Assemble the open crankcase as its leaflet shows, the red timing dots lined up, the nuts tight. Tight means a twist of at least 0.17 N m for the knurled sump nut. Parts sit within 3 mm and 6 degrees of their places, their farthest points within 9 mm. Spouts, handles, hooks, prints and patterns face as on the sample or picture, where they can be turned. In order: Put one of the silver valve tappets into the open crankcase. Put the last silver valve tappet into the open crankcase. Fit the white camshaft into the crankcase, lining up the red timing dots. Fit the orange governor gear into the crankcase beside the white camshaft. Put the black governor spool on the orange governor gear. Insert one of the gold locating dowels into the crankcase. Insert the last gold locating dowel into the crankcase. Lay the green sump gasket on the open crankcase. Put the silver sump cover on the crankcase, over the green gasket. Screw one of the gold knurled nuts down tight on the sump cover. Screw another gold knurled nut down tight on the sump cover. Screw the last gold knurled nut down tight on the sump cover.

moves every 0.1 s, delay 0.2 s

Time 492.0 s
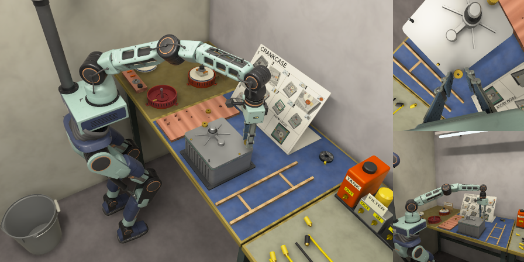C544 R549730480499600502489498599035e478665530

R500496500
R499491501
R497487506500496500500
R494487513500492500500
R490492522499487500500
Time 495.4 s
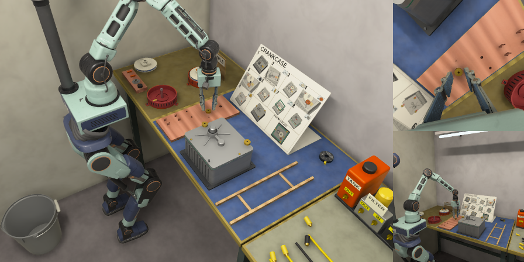C544 R513749553500600500400500493035e446629579

R500505500
R500509500
R500510500
R500509501
R499506501
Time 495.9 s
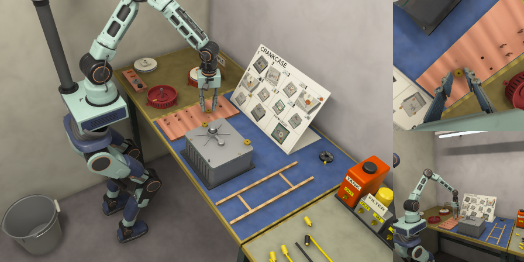C544 R513751553500600500400500493035e447630579

R500503500
hold
hold
R500500500500500500479
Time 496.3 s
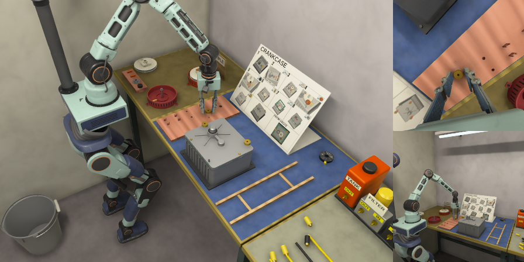C544 R513754553500600500400500493035e449631580

hold
hold
hold
hold
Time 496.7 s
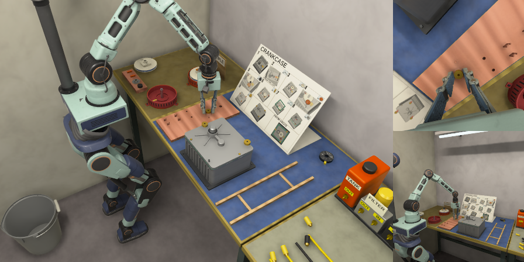C544 R513754553500600500400500493023e449631580

hold
hold
hold
R500496500500500500490
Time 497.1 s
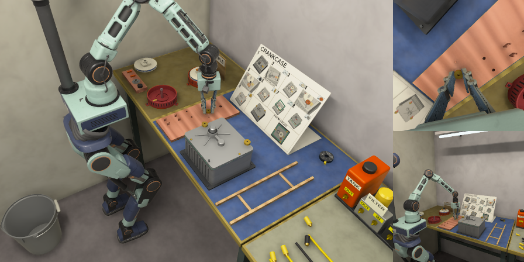C544 R513754553500600500400500493022e449631580

R500491499500499500500
R500482496500497500500
R499475491500494500500
R499471480500489501500
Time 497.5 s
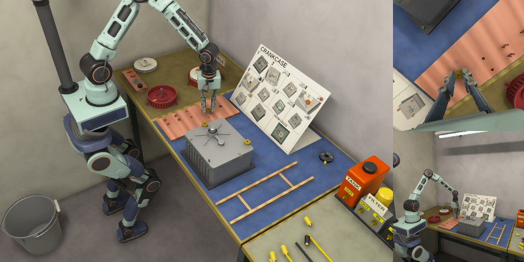C544 R513752552500600500400500492022e448630579

R500470468500485501500
R501471460500483501500
R500472457500483501500
R500473456500483500500
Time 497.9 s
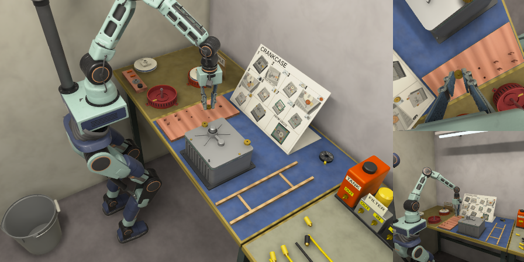C544 R513739542500600500403500474022e444625573

R499473456500483500500
R499473455500483500500
R500475456499483501500
R500478455499482501500
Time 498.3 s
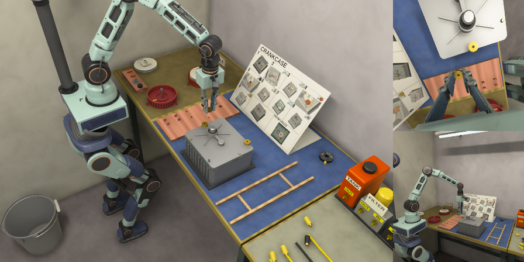C544 R513727523500600501413501450022e443622562

R500482453500482500500
R500489451500483500500
R500495450500483500500
R500499449499482500500
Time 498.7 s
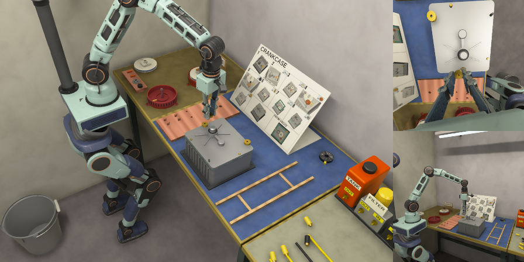C544 R513718503500600501430501429022e445622553

R500501447499482500500e517515473
R500503449500483500500e517517472
R500505449500482500500
R500507452500483500500
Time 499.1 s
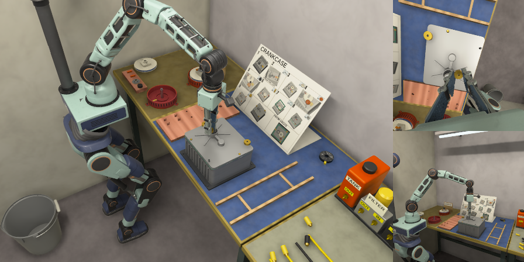C544 R513717481499600501451501413022e451628541

R500508456499485500500
R500510469499489500500
R500510482499494499500
R500508492
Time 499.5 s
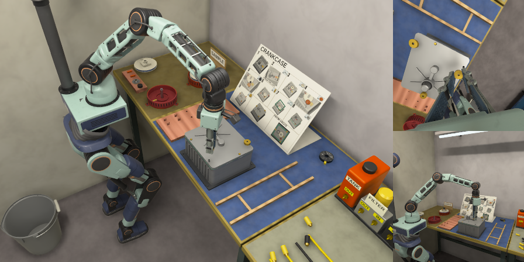C544 R513721461499600502472501404022e457636527

R500505497500499500500
R500503500
R500501501500500500500
hold
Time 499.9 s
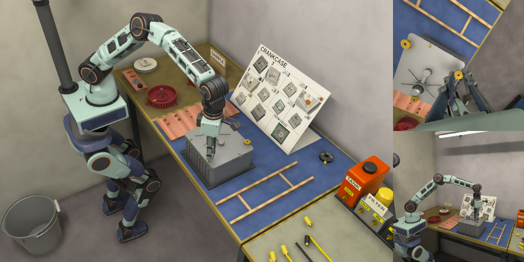C544 R513724457499600502476501403022e458639523

hold
hold
R498503501
R497506502
R497508501500500499500
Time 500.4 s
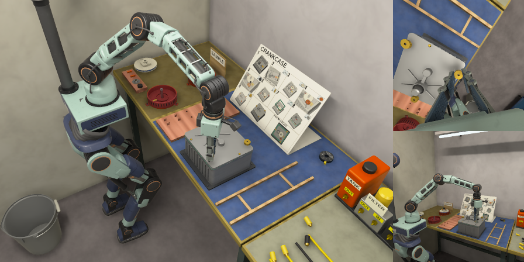C544 R513724458499600501476501403022e458639523

R498508501
R499507501
R500507500
R500506500
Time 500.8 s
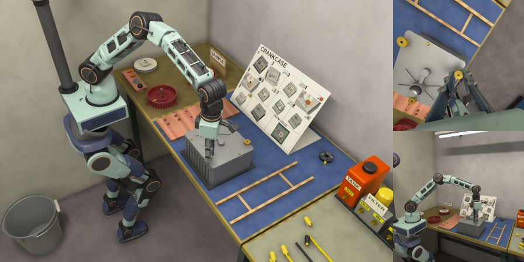C544 R512727458500600501476501403022e458638524

R500505500
hold
R500501501
hold
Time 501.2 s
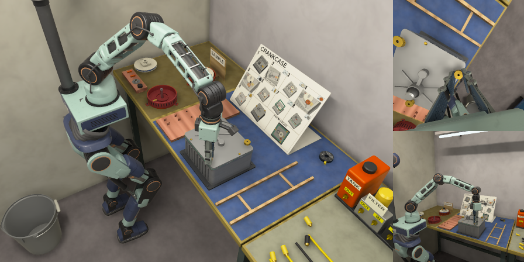C544 R512730458500600502476502403022e458639523

hold
R500501501500516500500
R500501501500532500500
R500501501500544500500
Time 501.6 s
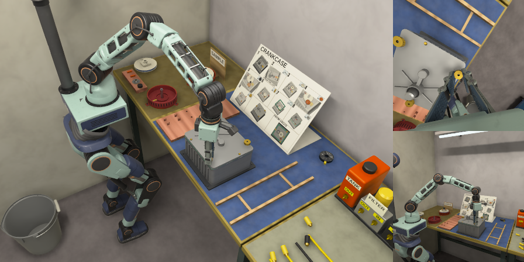C544 R512730458500600501474501404022e458639523

R500501501500551500500
R500501501500555500500
R500501502500555500500e511509510
R500500502500555500500
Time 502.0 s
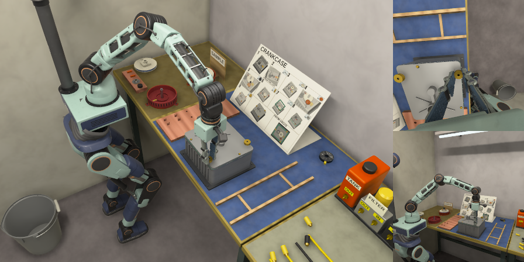C544 R512730458500600501419501442022e461640526

R501500502500555500500
R501500502501555500500
R501500502501555500500
R501500502500555500500
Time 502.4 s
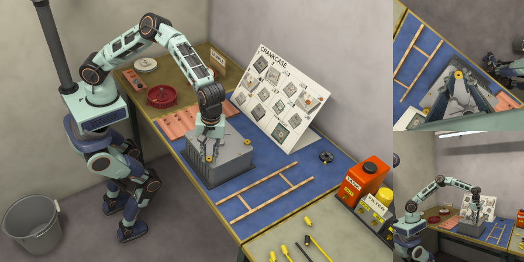C544 R512730458500600501402500520022e465644530

R501500502500555500500e510510508
R501500502500556500500
R501500502500554500500
R501500502500548499500
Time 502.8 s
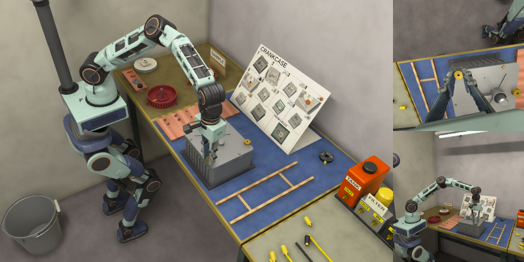C544 R512730458500600502448499585022e468647532

R501500502500535499511
R501500501500507500500e503503502
R501500501500478500500
R500500500500457500500
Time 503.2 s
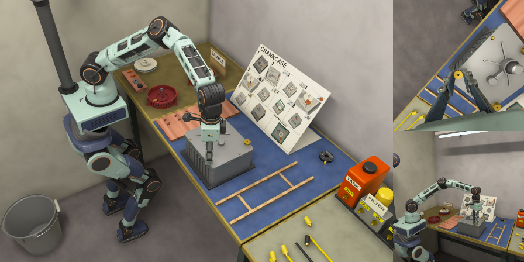C544 R512730458500600502505498600028e471650535

R499499499500448500500
R500499499500446500500e492492494
R500500499500445500500
R500500500500445500500
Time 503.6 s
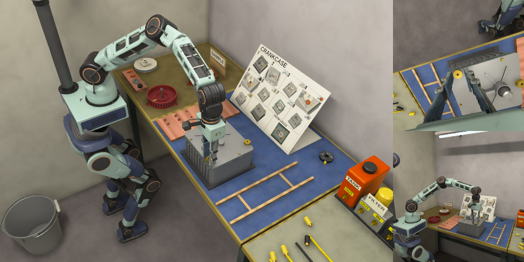C544 R512730458500600502444499583033e469648533

R500500500500444500500
R501500500500445500500
R500500500500445500500e493494493
R500500500500444500500
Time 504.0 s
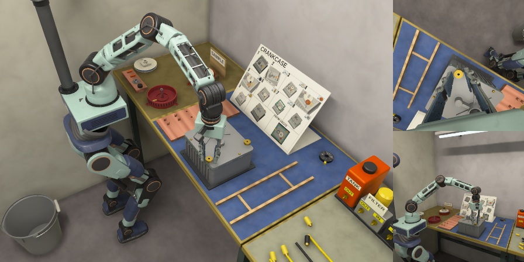C544 R512730458500600501401500515033e465644530

R500501500500445500500
R500500500500445500500
R499500500500445500500
R500500500500445500500
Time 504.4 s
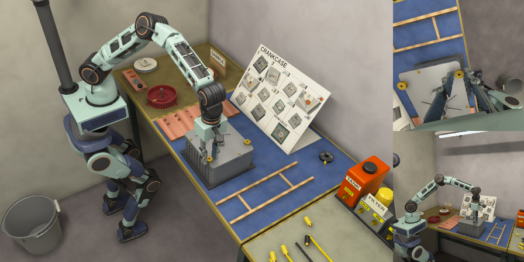C544 R512730458500600501422501437033e462641527

R500500500500445500500
R500500500500445500500
R500500500500445500500e494496493
R500500500500445500500
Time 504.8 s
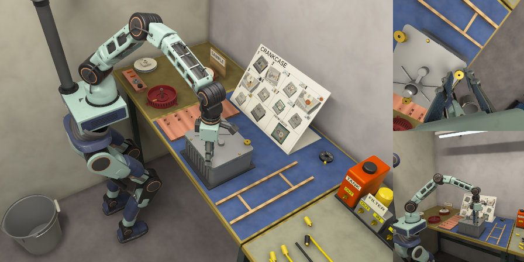C544 R512730458500600502494502400033e457638523

R500501500500445500500
R500500499500444500500
R500500500500444500500
R500500500500444499500
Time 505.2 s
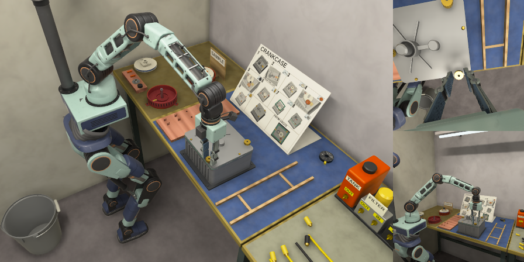C544 R512730458500600502569501427033e454637519

R500500500500445499500
R500500500499445500500
R501500501499446500500
R500500501500453500500
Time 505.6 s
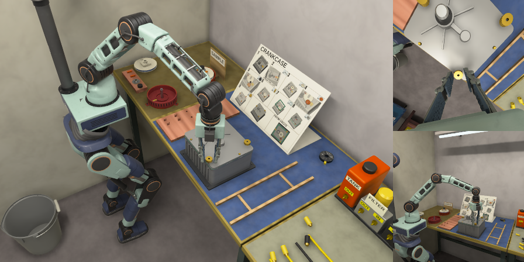C544 R512730458501600502600499502033e450636515

R499500499500465500481
R500500500500493500500
R500500500500523500500e505501506
R500500501501542500500
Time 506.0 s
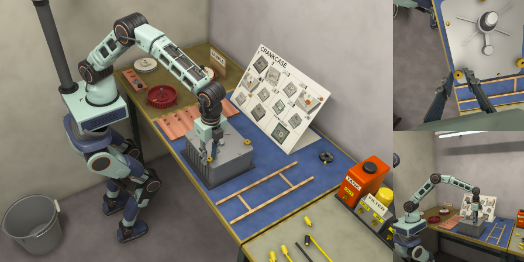C544 R512730458500600501581499558031e447635512

R501500501501552500500
R501500501500555500500
R501500501500556500500
R501500501500556500500
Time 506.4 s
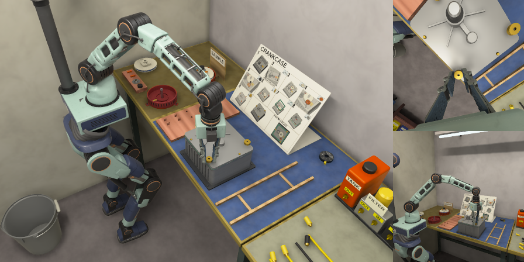C544 R512730458500600502600500497023e450636514

R501500501500556500500
R501500501500556500500
R501499501500556500500e511504512
R501499501500556500500
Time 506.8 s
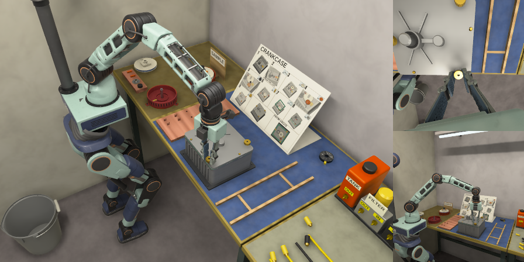C544 R512730458500600501566501425023e453636518

R501499501500556500500
R501499501500555500500
R500499501500555500500
R500499501500555500500
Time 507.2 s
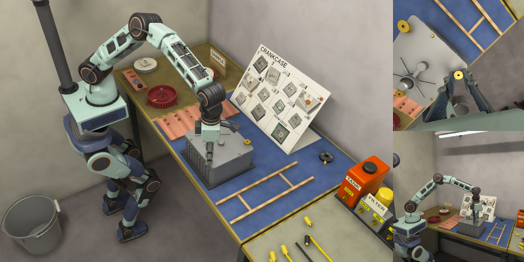C544 R512730458500600501488501401023e457638523

R500499501500555500500
R501499501500556500500
R501499501500556500500e511508510
R501499501500556500500
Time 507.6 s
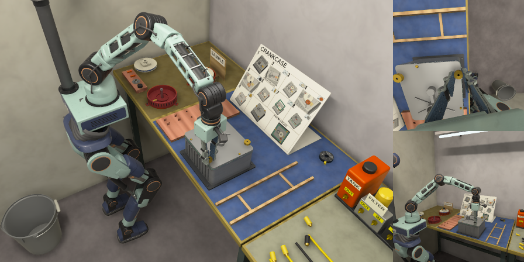C544 R512730458500600501419501441023e461640526

R501499501500555500500
R501498501500556500500
R501498501500555500500
R501498502500555500500e509510509
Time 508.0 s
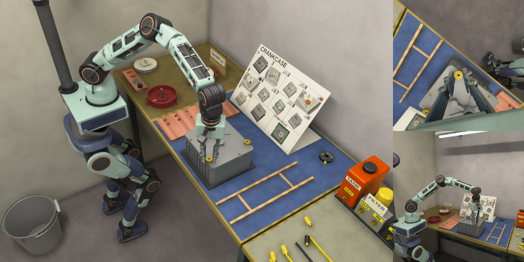C544 R512730458500600502402500520023e465644530

R501498502500555500500
R501498502500556499500
R501498502500554499500
R501498501500548500500
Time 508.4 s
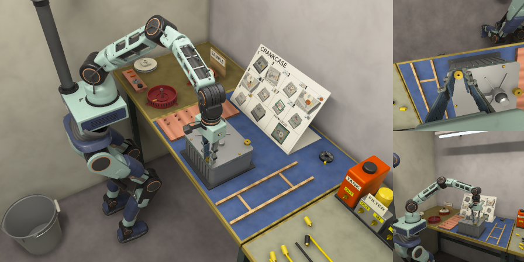C544 R512730458500600502449498586023e469648533

R501498501500538500500e506508505
R501498502500522500500
R501498502500508500500
hold
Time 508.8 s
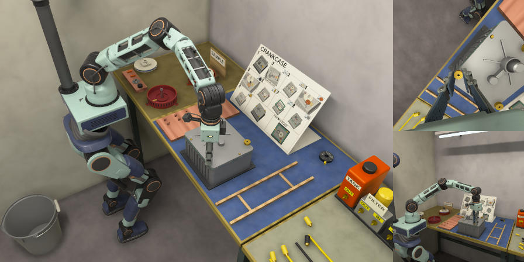C544 R512731458500600502511498599023e472651535

hold
R501498501500483500510
R501498501500467500500
R501498501500455500500
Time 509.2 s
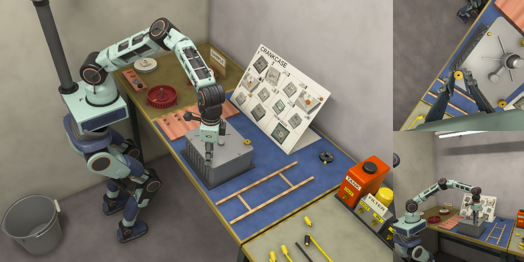C544 R512731458500600502512498599023e472652535

R499500500500447500500e493491496
R499500499500445500500
R500500500500445500500
R500500500500445500500
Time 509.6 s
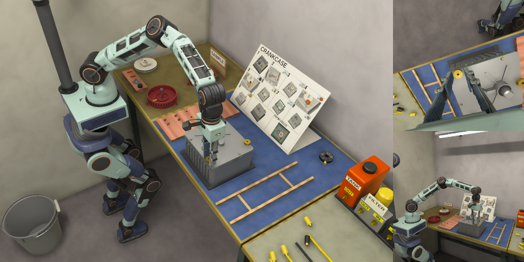C544 R512730458500600502445498584033e470648533

R499500500500444500500
R500500500500445500500e492493494
R500500500500444500500
R501500500500444500500
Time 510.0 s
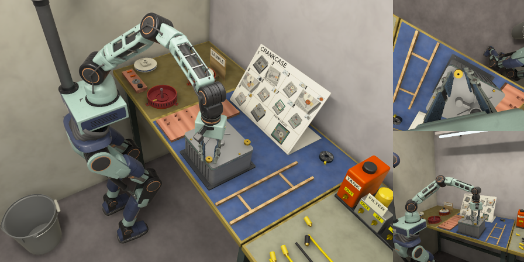C544 R512730458500600502401500516033e466644530

R500500499500444500500
R500500500500446500500
R500500500500446500500
R500500500500444500500e493495493
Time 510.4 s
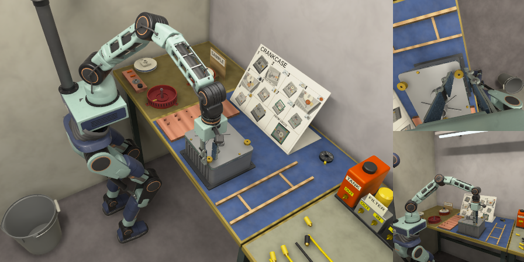C544 R512730458500600501421501438033e462641527

R500500500500444500500
R500501501500444500500
R499501500500445500500
R500500500500445500500
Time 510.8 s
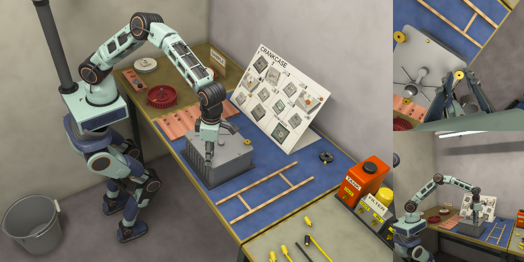C544 R512730459500600501493501400033e458639524

R500500500500445500500
R500500500500445500500
R500500500500445500500
R501500500500445500500
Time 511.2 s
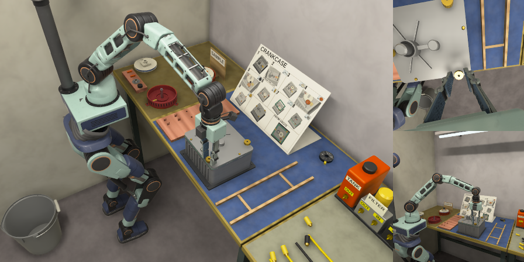C544 R512730458500600501569501427033e454637519

R500500500500445500500e494499493
R500500500500444500500
R500500500500446499500
R500500499500453499500
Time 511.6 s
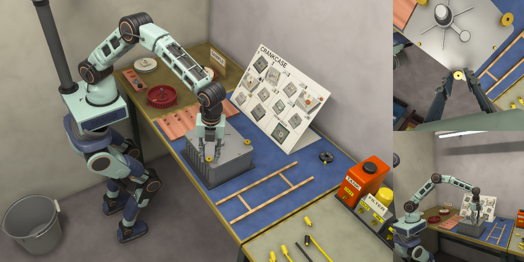C544 R512730458500600501600500502033e451636515

R500500500500464500481
R500500501500493500500
R500500501500523500500
R501500501500543500500
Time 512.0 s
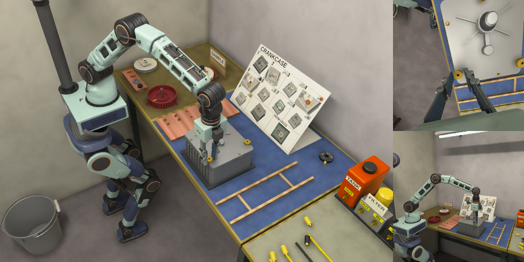C544 R512730458500600502581499558028e448635512

R501500501501552500500
R501500501501556500500
R501500501500556500500
R501500501500556500500
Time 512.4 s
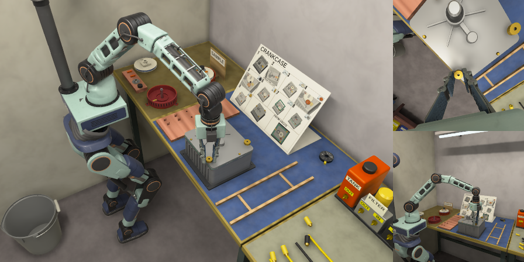C544 R512730458500600502600500498023e449636514

R501500501500556500500e511503512
R501499501500556500500
R501499501500556500500
R501499501500556500500
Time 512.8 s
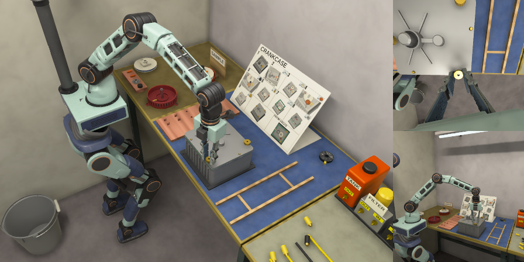C544 R512730458500600501566501424023e453636519

R501499501501556500500
R501499501501555500500
R501499501500555500500
R501499501501556500500
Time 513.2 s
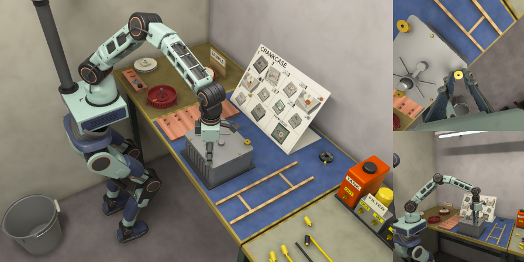C544 R512730458500600501489501401023e457638523

R501499501501556500500e511509510
R501499501500555500500
R501499501500555499500
R501499501500556499500
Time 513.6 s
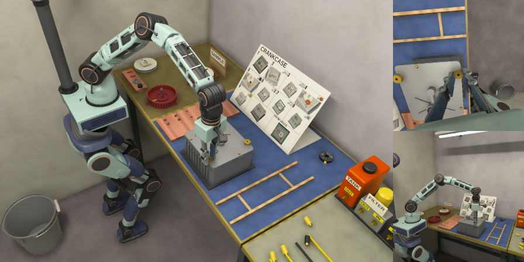C544 R512730458500600501419500442023e461641526

R501498501500555499500
R501498501500555499500
R501498501500556499500
R500498501500555499500
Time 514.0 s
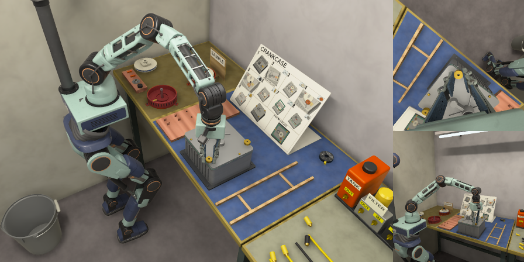C544 R512731458500600502402499520023e465644530

R500498501500556499500e509510509
R500498501500556499500
R501498501499554500500
R501498501499548500500
